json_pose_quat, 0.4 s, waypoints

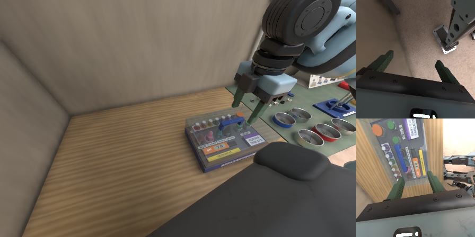R 334 -328 1039, 0 0 -100, -98 18 0, 60. L 1 290 350, 33 -2 -94, -63 -75 -21, 110. Base. Camera 200 -39 1269, 62 -33 -71, -48 -88 0
{"right": {"position": [0.334, -0.328, 1.039], "rotation": [0.001, -0.642, 0.767, 0.000], "gripper": 0.060}, "left": {"position": [0.001, 0.290, 0.350], "rotation": [0.050, -0.921, 0.350, -0.162], "gripper": 0.110}, "base": [0.000, 0.000, 0.000]}

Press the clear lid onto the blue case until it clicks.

{"done": true}
